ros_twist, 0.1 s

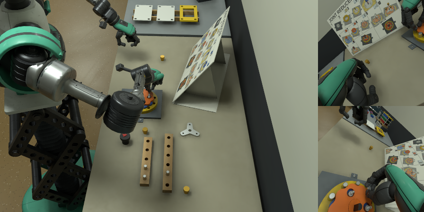R 424 -5 57, 2 9 -100, 64 76 8, 2, tips 15 38 124, 25 55 126, 5 55 124, -10 43 56, -22 42 50. L 396 258 100, 1 0 -100, -94 34 -1, 11, tips 17 -28 106, 17 -66 108, 6 -44 74, -10 -40 66, -21 -39 59. Base. Camera 141 -1041 1051, 21 67 -72, 95 -30 0

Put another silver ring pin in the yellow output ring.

right_twist: {linear: {x: 0.000, y: 0.000, z: 0.000}, angular: {x: 0.00, y: 0.00, z: 0.00}}
right_gripper: {position: 0.000}
right_thumb: {thumb_x: -0.015, thumb_y: -0.048, thumb_z: 0.016}
right_index: {index_x: 0.010, index_y: 0.029, index_z: 0.013}
right_middle: {middle_x: 0.000, middle_y: 0.015, middle_z: 0.009}
right_ring: {ring_x: 0.000, ring_y: 0.000, ring_z: 0.000}
right_little: {little_x: 0.000, little_y: 0.000, little_z: 0.000}
left_twist: {linear: {x: 0.000, y: 0.000, z: 0.000}, angular: {x: 0.00, y: 0.00, z: 0.00}}
left_gripper: {position: 0.011}
left_thumb: {thumb_x: 0.000, thumb_y: 0.000, thumb_z: 0.000}
left_index: {index_x: 0.000, index_y: 0.000, index_z: 0.000}
left_middle: {middle_x: 0.000, middle_y: 0.000, middle_z: 0.000}
left_ring: {ring_x: 0.000, ring_y: 0.000, ring_z: 0.000}
left_little: {little_x: 0.000, little_y: 0.000, little_z: 0.000}
cmd_vel: {linear: {x: 0.000, y: 0.000}, angular: {z: 0.00}}
